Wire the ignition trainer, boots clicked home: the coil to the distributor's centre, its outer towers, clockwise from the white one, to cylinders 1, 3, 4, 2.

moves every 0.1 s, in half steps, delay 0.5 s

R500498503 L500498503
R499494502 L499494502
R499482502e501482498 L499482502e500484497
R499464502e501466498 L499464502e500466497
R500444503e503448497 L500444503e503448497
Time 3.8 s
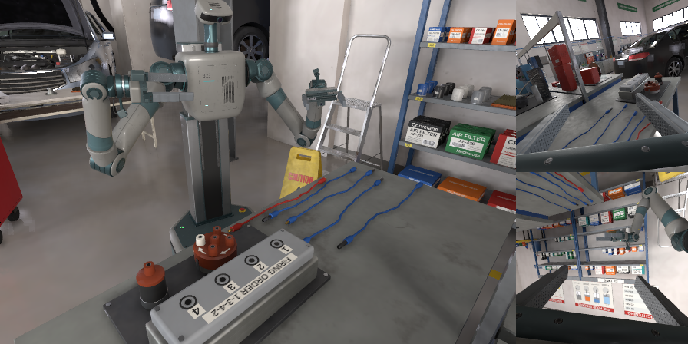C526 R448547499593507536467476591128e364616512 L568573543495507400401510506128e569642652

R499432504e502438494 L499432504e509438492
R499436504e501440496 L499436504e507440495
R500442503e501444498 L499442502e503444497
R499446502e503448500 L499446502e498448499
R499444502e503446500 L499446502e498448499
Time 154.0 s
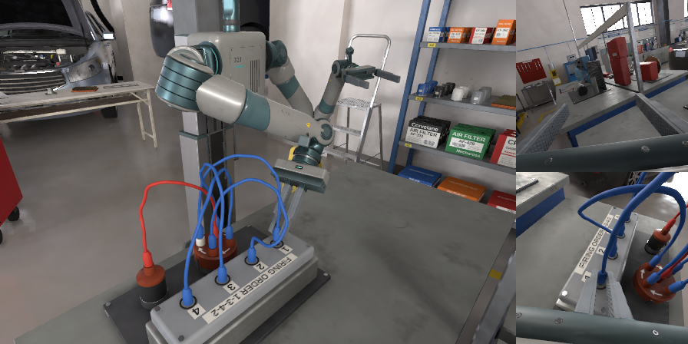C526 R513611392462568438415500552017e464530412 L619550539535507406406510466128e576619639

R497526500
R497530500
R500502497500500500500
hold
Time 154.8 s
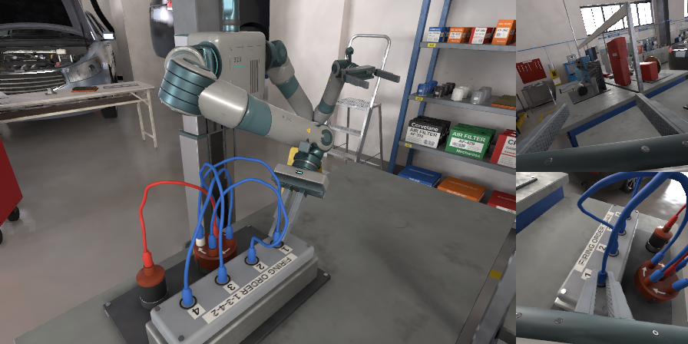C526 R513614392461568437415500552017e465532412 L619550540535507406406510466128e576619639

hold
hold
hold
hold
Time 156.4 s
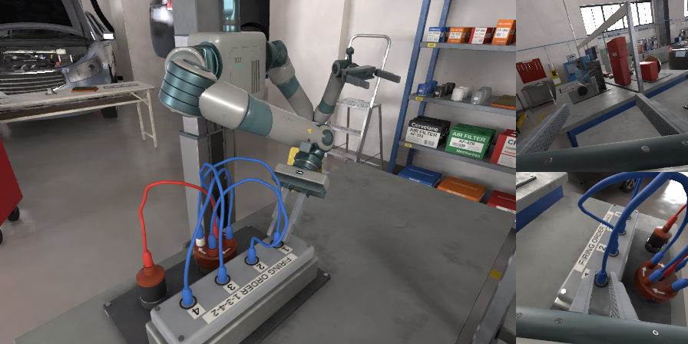C526 R513613392461568438415499553026e465532412 L619550539535507406406510466128e576619639

R534440559533498478500
R534436559530500483500
R534434556524500486516e496464502
R533426555521500486500e497460503
R529420550520500488520e499458504
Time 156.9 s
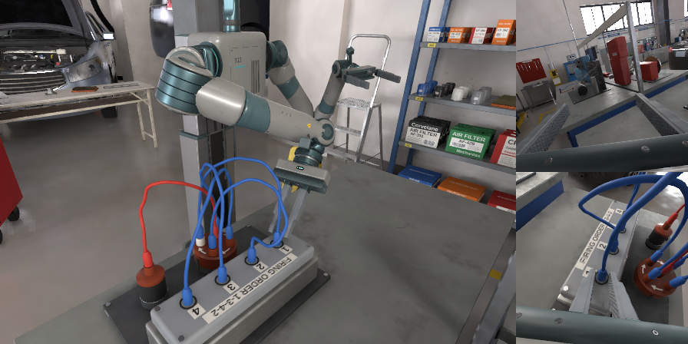C526 R515611394464573442415500553026e463530411 L619550539535507406406510466128e576619639

R521420540519500490500
R513430529515500491506
R507444516513500493500
R502460510
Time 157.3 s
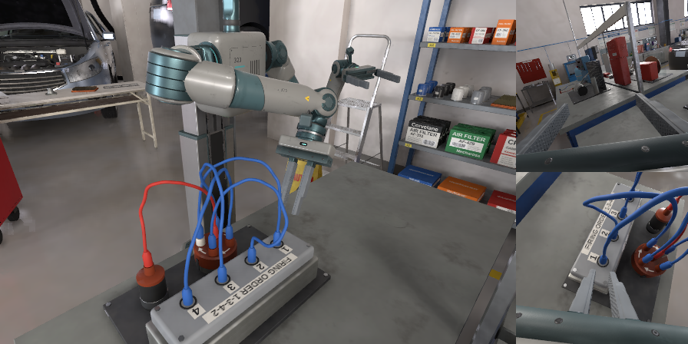C526 R521601404473586456415500552034e459525411 L619550539535507406407510466128e576619639

hold
R499490502
R499496502
hold
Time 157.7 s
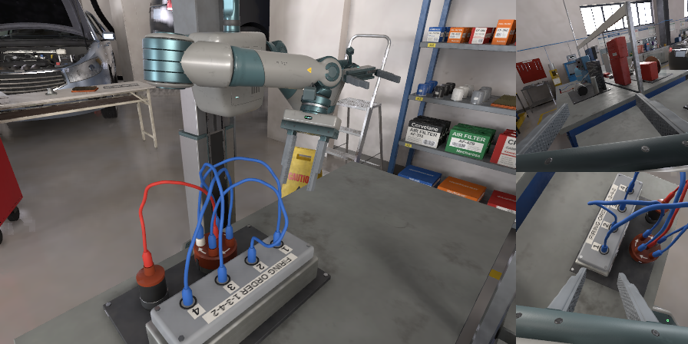C526 R525588411479592466415500552060e457518412 L619550539535507406406510466128e576619639

hold
hold
hold
hold
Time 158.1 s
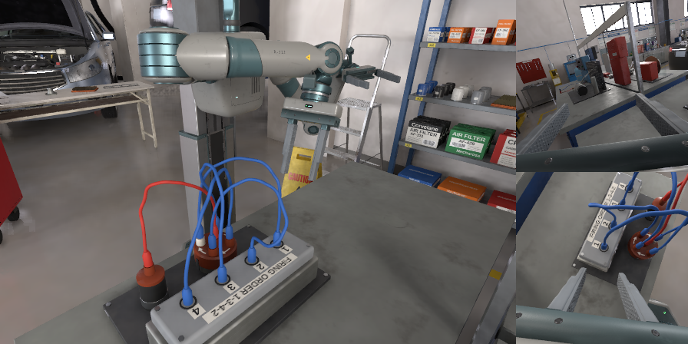C526 R526583412481593469415500552060e456516412 L619550539535507406406510466128e576619639

hold
hold
hold
hold
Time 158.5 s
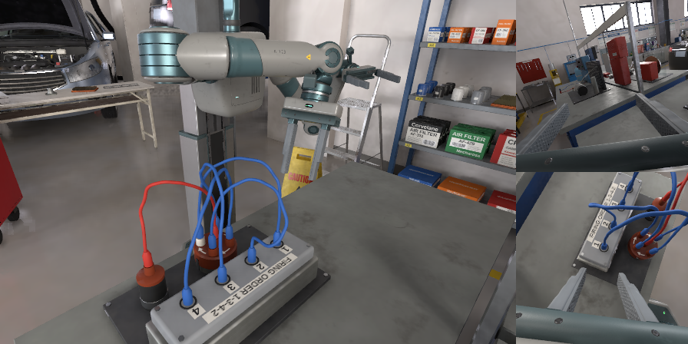C526 R526583412481593469415500552060e456516412 L619550539535507406406510466128e576619639

hold
hold
hold
hold
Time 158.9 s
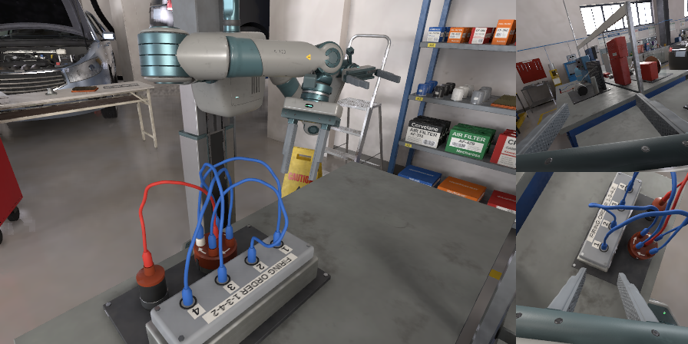C526 R526583412481593469415500552060e456516412 L619550539535507406406510466128e576619639

done
